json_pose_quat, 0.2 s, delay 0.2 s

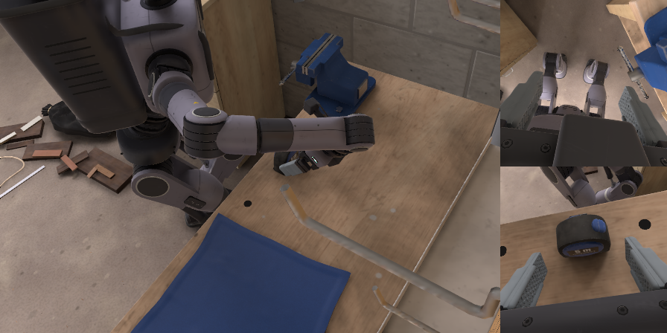R 308 -449 58, -48 51 -71, 72 69 1, 94. L 403 -3 204, 0 0 -100, 0 -100 0, 94. Camera 195 -1254 974, 0 66 -75, 98 -16 -14
{"right": {"position": [0.308, -0.449, 0.058], "rotation": [0.349, -0.360, -0.851, -0.154], "gripper": 0.094}, "left": {"position": [0.403, -0.003, 0.204], "rotation": [0.000, -1.000, 0.000, 0.000], "gripper": 0.094}}

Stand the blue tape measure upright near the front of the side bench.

{"right": {"position": [0.335, -0.475, 0.096], "rotation": [0.350, -0.356, -0.853, -0.153]}, "left": {"position": [0.404, -0.003, 0.204]}}
